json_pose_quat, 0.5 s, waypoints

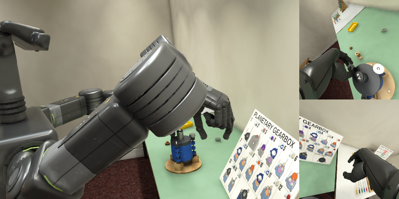R 415 -240 352, 0 0 -100, 70 -71 0, 21, tips 15 22 124, 15 72 126, 6 44 74, -10 40 66, -22 39 59. L 615 340 141, 0 0 -100, -35 -94 0, 19, tips 16 -28 124, 24 -62 126, 6 -63 125, -10 -40 62, -21 -39 56. Base. Camera 1 -808 628, 40 88 -24, 89 -44 -12
{"right": {"position": [0.415, -0.240, 0.352], "rotation": [0.000, -0.925, -0.379, -0.001], "gripper": 0.021, "thumb": [0.015, 0.022, 0.124], "index": [0.015, 0.072, 0.126], "middle": [0.006, 0.044, 0.074], "ring": [-0.010, 0.040, 0.066], "little": [-0.022, 0.039, 0.059]}, "left": {"position": [0.615, 0.340, 0.141], "rotation": [0.002, -0.984, 0.179, 0.001], "gripper": 0.019, "thumb": [0.016, -0.028, 0.124], "index": [0.024, -0.062, 0.126], "middle": [0.006, -0.063, 0.125], "ring": [-0.010, -0.040, 0.062], "little": [-0.021, -0.039, 0.056]}, "base": [0.000, 0.000, 0.000]}

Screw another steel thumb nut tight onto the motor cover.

{"right": {"position": [0.415, -0.240, 0.353], "rotation": [-0.001, -0.925, -0.379, 0.000], "thumb": [0.015, 0.021, 0.124], "index": [0.015, 0.071, 0.126], "little": [-0.021, 0.039, 0.059]}, "left": {"position": [0.614, 0.340, 0.141], "rotation": [-0.001, -0.778, 0.629, 0.002], "gripper": 0.004, "thumb": [0.016, -0.040, 0.121], "index": [0.023, -0.055, 0.124], "middle": [0.006, -0.059, 0.123], "ring": [-0.010, -0.041, 0.057], "little": [-0.021, -0.041, 0.053]}}
